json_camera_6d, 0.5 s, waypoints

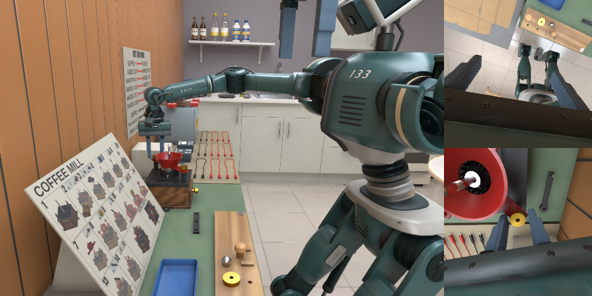R -239 23 1087, -3 96 26, -97 3 -23, 31. L 112 -140 429, -3 96 26, -16 -27 95, 110. Base. Camera 1224, 3 -96 -26
{"right": {"position": [-0.239, 0.023, 1.087], "rotation": [0.235, 0.264, -0.936, -0.972, 0.034, -0.234], "gripper": 0.031}, "left": {"position": [0.112, -0.140, 0.429], "rotation": [-0.986, 0.016, -0.164, -0.162, -0.266, 0.950], "gripper": 0.110}, "base": [0.000, 0.000, 0.000]}

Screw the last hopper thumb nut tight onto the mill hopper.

{"right": {"position": [-0.239, 0.023, 1.087], "rotation": [0.964, 0.097, -0.248, -0.265, 0.254, -0.930], "gripper": 0.031}, "left": {"position": [0.112, -0.140, 0.429], "rotation": [-0.986, 0.016, -0.164, -0.162, -0.266, 0.950], "gripper": 0.110}, "base": [0.000, 0.000, 0.000]}
